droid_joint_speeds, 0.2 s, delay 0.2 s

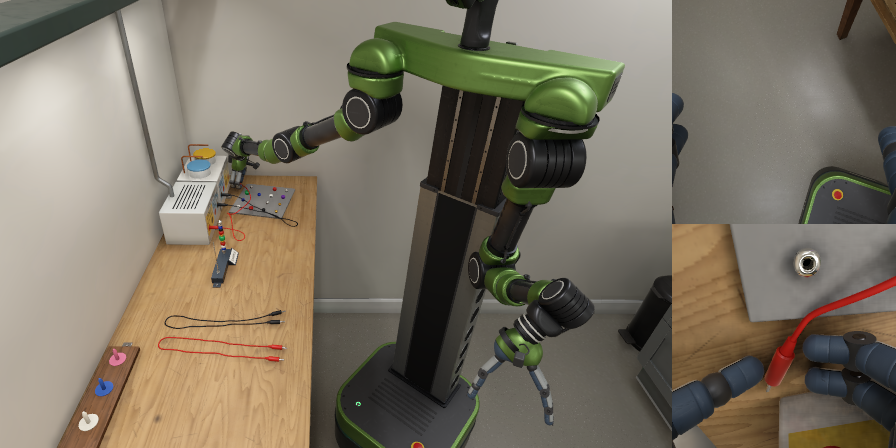R joints 93 50 28 -37 -54 -106, 3 -921 6, 6 -10 -99, 86 51 0, 24, tips 0 -21 129, 12 20 131, -12 20 131. L joints 44 -17 144 45 -113 70, 361 359 153, 47 25 -85, 22 -96 -16, 126, tips 0 75 145, 12 -74 147, -12 -74 147. Torso joints 665. Base. Camera 1005 406 961, -64 -51 -58, -64 77 3

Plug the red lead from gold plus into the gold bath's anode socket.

[0.00, 0.08, -0.17, -0.05, 0.07, 0.07, 0.81, 0.000, 0.000, 0.000, 0.000, 0.000, 0.000, 0.000, 0.000, 0.000, -0.01, 0.00, 0.01, -0.01, 0.00, 0.01, 0.00, 0.000, 0.000, 0.000, 0.000, 0.000, 0.000, 0.000, 0.000, 0.000, 0.000, 0.000, 0.000, 0.00]
